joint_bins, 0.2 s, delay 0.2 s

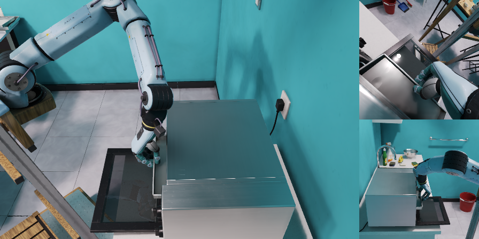R joints 21 61 -67 110 49 59 106, 359 -552 140, 25 -27 -93, -78 51 -36, 1, tips 16 37 124, 22 56 127, 5 52 124, -12 49 122, -28 50 109. Torso joints 804. Camera -72 -1088 893, 55 53 -64, 69 -73 -1

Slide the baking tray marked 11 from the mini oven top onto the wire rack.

135 118 137 135 152 117 112 80 127 120 128 127 135 127 127 134 128 128 135 128 128 134 128 128
